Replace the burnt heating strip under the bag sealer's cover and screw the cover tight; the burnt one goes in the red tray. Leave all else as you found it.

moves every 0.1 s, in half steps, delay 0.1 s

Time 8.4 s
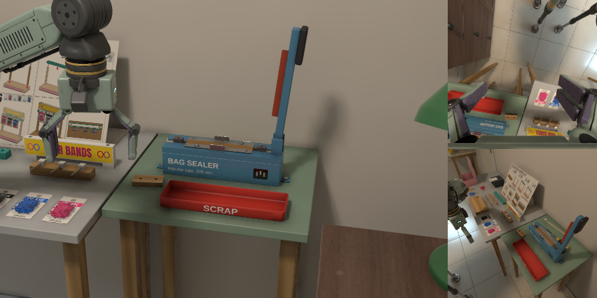C525 R445613475500600500400500496120e371595503

hold
R500496500
R500488500e500488500
R500478500e500476500
R500468500e500466502
R500460500e500460500
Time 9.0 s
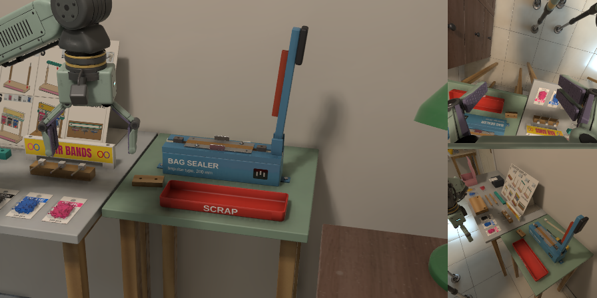C525 R445608475500600500400500496120e371591503

R500450500e502454498
R500448500e502454496
R500454500e500456498
R500460500e500460500
R500460500e500460500
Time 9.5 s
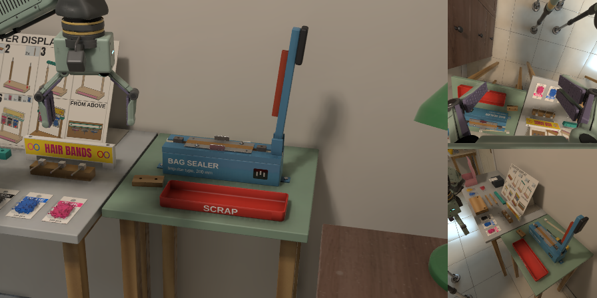C525 R445595475500600500400500496120e372578503

R500462500e500460500
R500460500e500460500
R500460500e500460500
R500460500e500460500
R500460500e500460500
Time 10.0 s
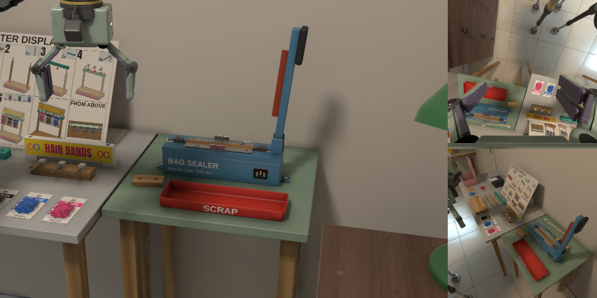C525 R445584475500600500400500496120e372568503

R500462500e500460500
R500462500e500460500
R500462500e500462502
R500456500e500458500
R500458500e500458500
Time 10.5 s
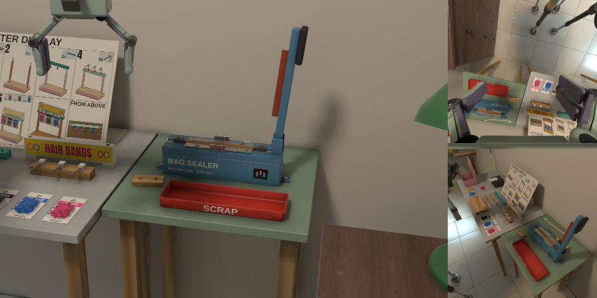C525 R445573475500600500400500496120e372556503

R500460500e500460500
R500462500e500460500
R500468500e498462502
R500476500e498468504
R500488500e498484504
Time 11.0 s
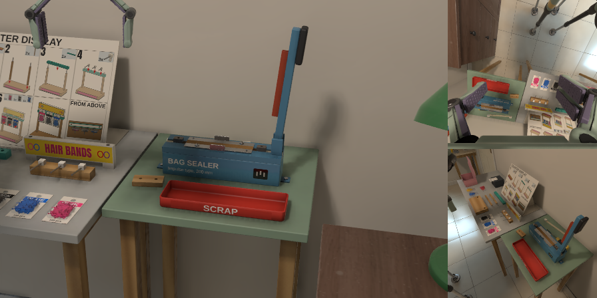C525 R445564475500600500400500496120e371546503

hold
hold
hold
hold
hold
B502498497
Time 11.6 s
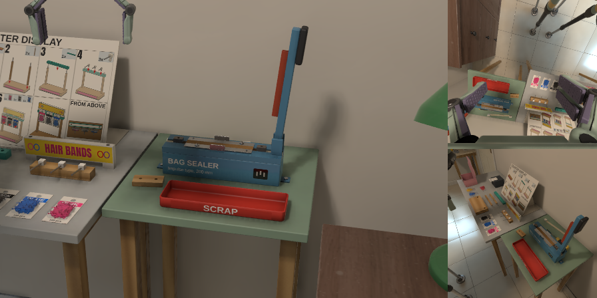C525 R445564475500600500400500496120e371546504

B506492489
B512484478
B517476468
B521469460
B524465455
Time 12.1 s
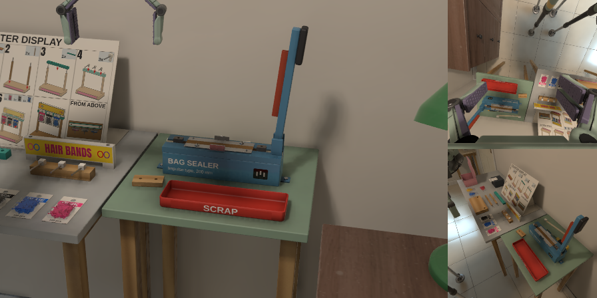C525 R463564475500600500400500505120e392546510

B526461449
B527460448
B527461449
B524464453
B521469459
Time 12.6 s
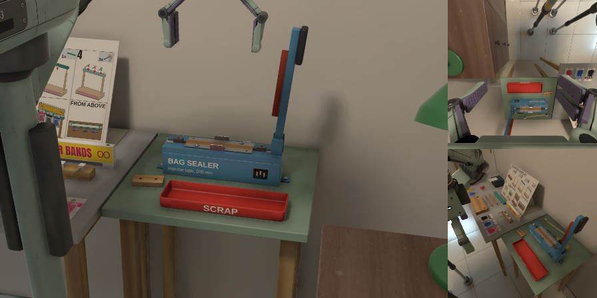C525 R502564470500600500403500524120e439546518

B517475467
B512483477
B506491488
hold
hold
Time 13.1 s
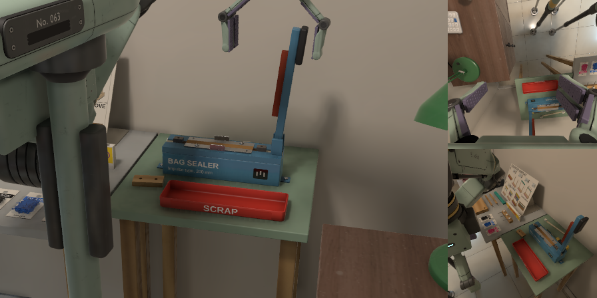C525 R517563466500600500405500531120e458546518

hold
hold
hold
R498504512500496500500
R493512526500488500500
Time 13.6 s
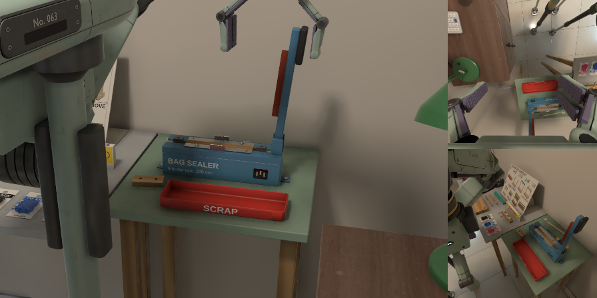C525 R516564467500600500405500530120e457546519

R489522546500480500500
R486528564500472500495
R483534582500466500500
R481540591500462500472
R479542591500460500500
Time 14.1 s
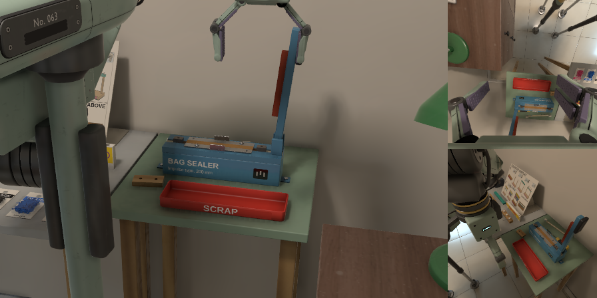C525 R512572485500600499400500503111e444552526

R481542593500458500460
R481540591502460500465
R479540591502462502460
R479540593500460500500
R481540593500460500500
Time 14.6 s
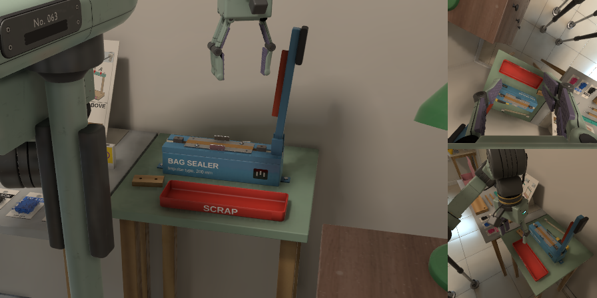C525 R506584511500600499406500465067e427561531

R481540593502460500500
R479542591502460500500
R479542591502462500500
R481540591502462500500e468510499
R481540591500460500500e466486489
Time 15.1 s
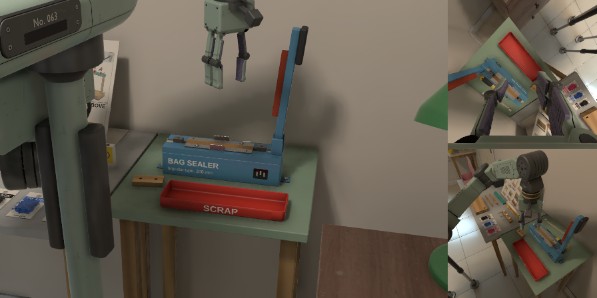C525 R501595536500600499425500433055e417566533

R479540593502458500500e472486489
R479540593502460500500e482504497
R481542593502460500500
R481542591502460500500
R481540589502462500500
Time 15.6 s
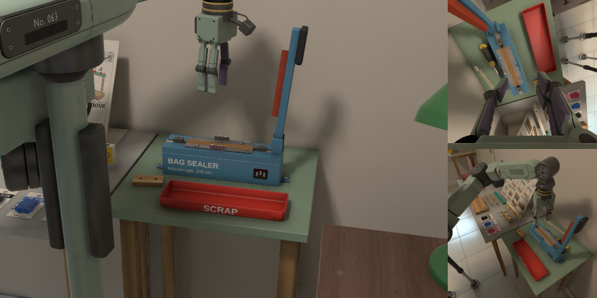C525 R495606561500600499456499410055e412567532

R483536584502464500500
R486532572502470500500
R492522550502478498500
R495514532502486498500
R497506516
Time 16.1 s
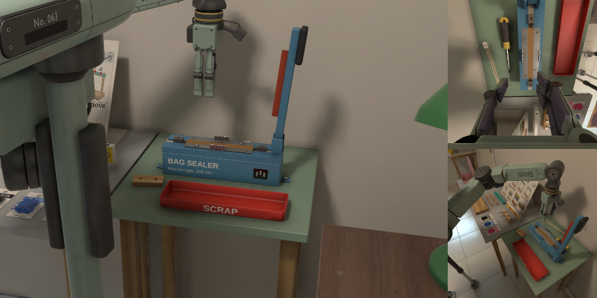C525 R491614578500600500480500402055e414571534

R500502504500498500500
hold
hold
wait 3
R502496502
R508496502500500500497
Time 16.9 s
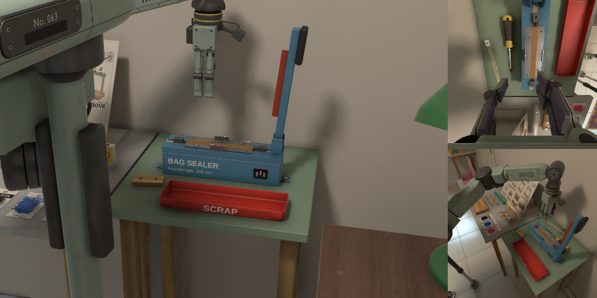C525 R491614579500600500481500402055e415571534

R518504503
R530520505500500500490
R544540509
R556558512
R562570512
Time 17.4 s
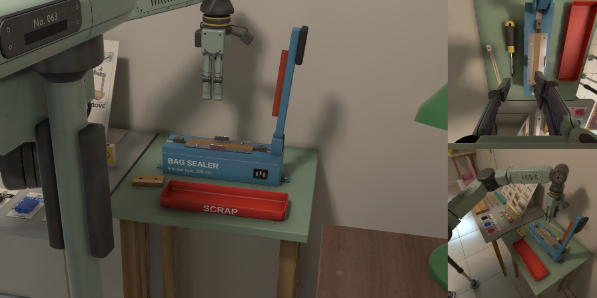C525 R499620580500600499481499402045e423575536

R562572512
R564574512502500500500
R564572512
R558566512
R548556510
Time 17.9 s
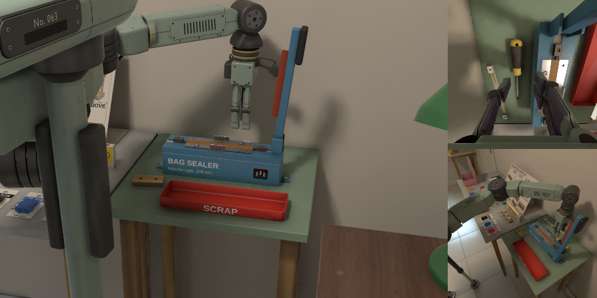C525 R516639584500600499481499402045e440585539

R534540507
R522524505
R510512502
hold
hold
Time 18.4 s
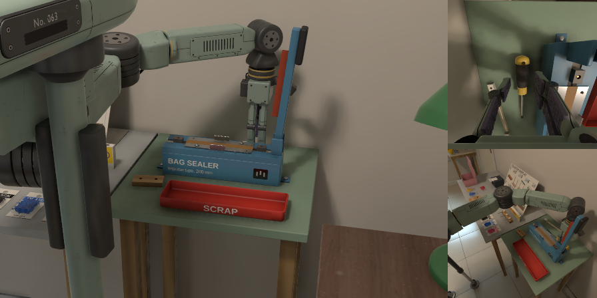C525 R522647585500600500481500402045e446589538

hold
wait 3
R500510500
R502520500
R502536500
R502544500
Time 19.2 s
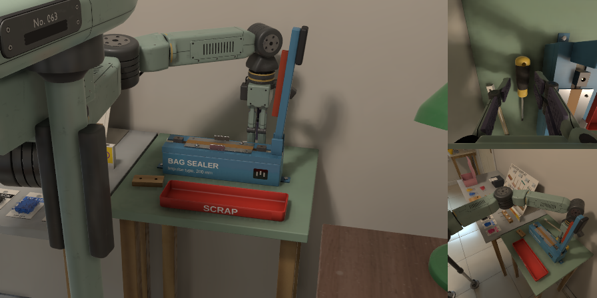C525 R523652585500600500481500402045e446591538

R500546498
R500542500
R500528500
R500516500
hold
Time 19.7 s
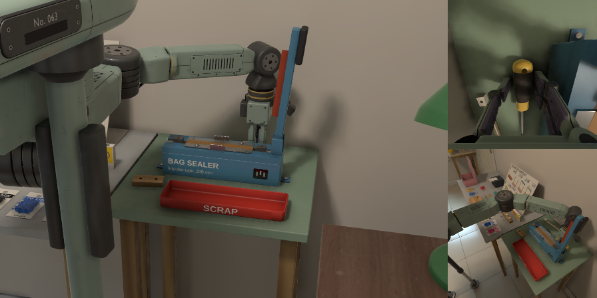C525 R523661585500600500481500402045e446595539

hold
R500500500500500500460
R500500500500500500460
R500500500500500500460
R500500500500500500461
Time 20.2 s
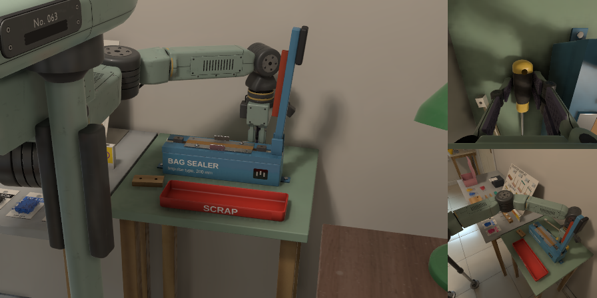C525 R523661585500600500481500402033e445595539

hold
hold
hold
hold
hold
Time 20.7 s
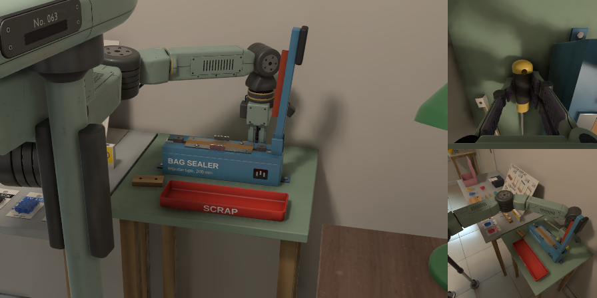C525 R523661585500600500481500402032e445595539

hold
R500490500
R500478500
R500460500
R500446500
R500436500
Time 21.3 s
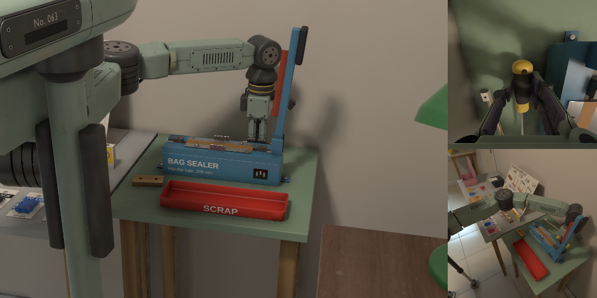C525 R523653585500600500481500402032e445591539

R498430498500502500500
R488432490500504500500
R475440481500506498500
R457452469498510496500
R439460454496514496500
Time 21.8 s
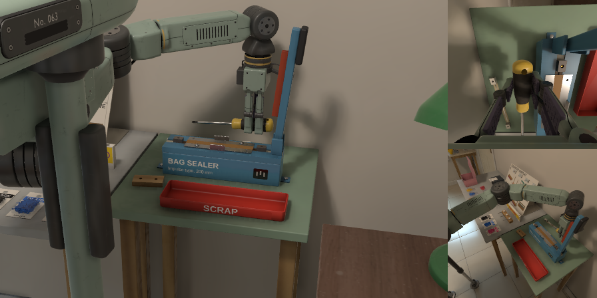C525 R518637581502600500476501403032e437583538

R426468444496516494500
R422472439496520494500
R422474435492526492500
R428474432488534490500
R436476424484550485500
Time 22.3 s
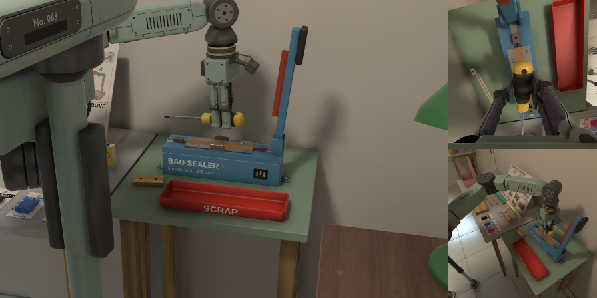C525 R498628564509599495455500411032e408581535

R449476418481568483500
R457476415473584481500
R463476411467594481500e478524495
R465478409462596485500e496472494
R467478411462594489500e512442494
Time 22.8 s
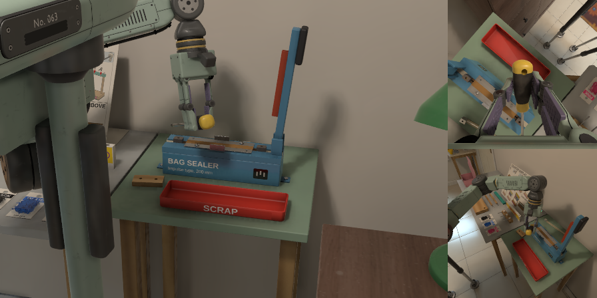C525 R486622541510592462405497468032e397584532

R470492425466582493500e522452499
R478510443474564495500e524474503
R485528464482542497500e520488505
R493536482490522500500e512492502
R496534492496510500500e502498500
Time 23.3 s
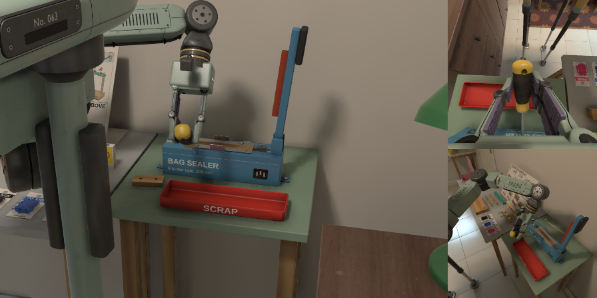C525 R481626527489582444402500519032e402577532

R500526498e498502500
R500514500
hold
hold
hold
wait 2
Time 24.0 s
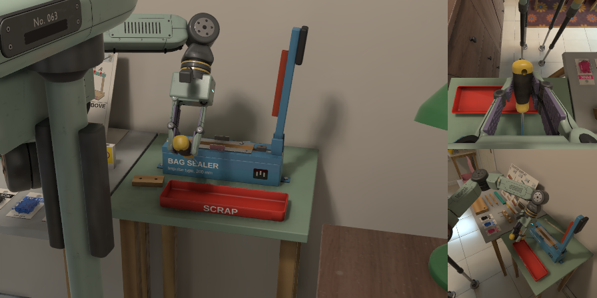C525 R480629527488582444402500520032e402578532

hold
R502500506
R504500512
R503494520506500498500
R505486528512498498500
R507474532518498497500
R509468540524500495500
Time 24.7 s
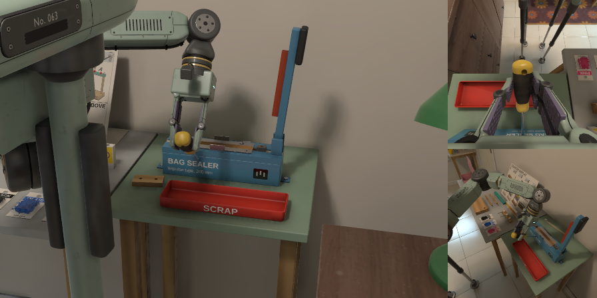C525 R481627531489584448402500519032e403575532

R509466544528500493500
R509466544530500493500
R511470546532500493500
R512474548532500493500
R510478550530500493500e500468488
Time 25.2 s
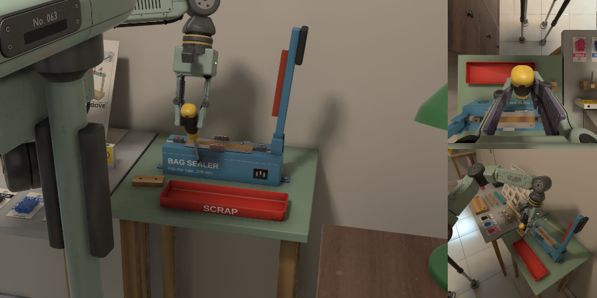C525 R484619543494596471402500519031e403567529

R510482552530500493500
R510486552530500493500
R510490550530500493500
R509494538524500495500
R505496526516500497500e500506502
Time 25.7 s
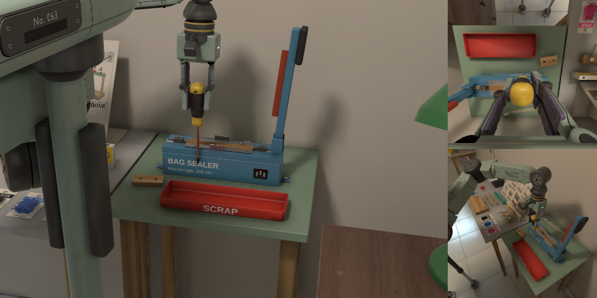C525 R486615557499600496402500519031e403562527

R504498512508500498500
hold
hold
hold
R500496500
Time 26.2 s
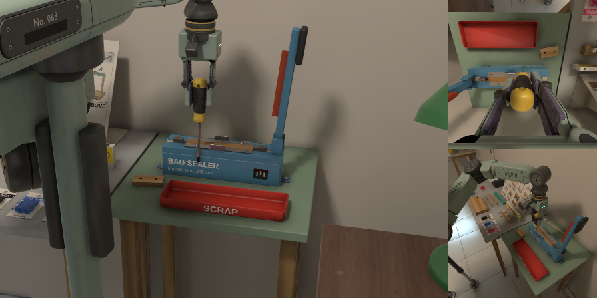C525 R487614559500600500402500519030e403564528

R498492496
R498482494
R498472494502502500500
R498466496500510500500
R498464502498522502500
